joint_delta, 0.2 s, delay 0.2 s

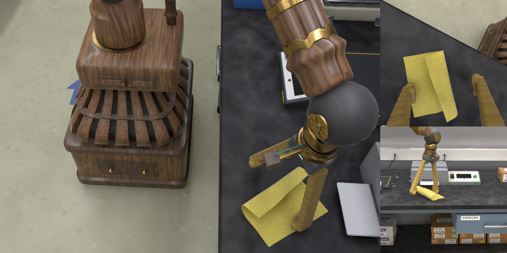R joints -34 35 90 0 64 91, 738 486 887, -14 -9 -99, -83 -54 17, 137. Camera 1150 318 1628, -61 -3 -79, -6 100 0

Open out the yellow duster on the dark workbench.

R500505490500520501462
